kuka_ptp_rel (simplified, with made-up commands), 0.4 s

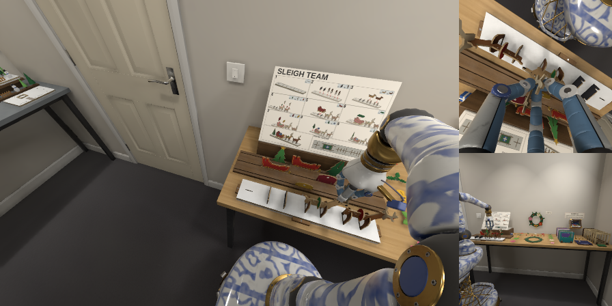R joints 38 -10 20 120 2 70 -106, 346 -84 151, -1 -3 -100, 5 100 -3, 1, tips 0 -9 147, 6 5 146, -6 5 146. Torso joints 402. Base. Head 16 48. Camera 16 173 605, 65 19 -74, 28 -96 0

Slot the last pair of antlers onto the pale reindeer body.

PTP_REL {A1 -0.38, A2 0.10, A3 1.21, A4 1.15, A5 -2.42, A6 -1.64, A7 1.93}
GRIP(0.0)
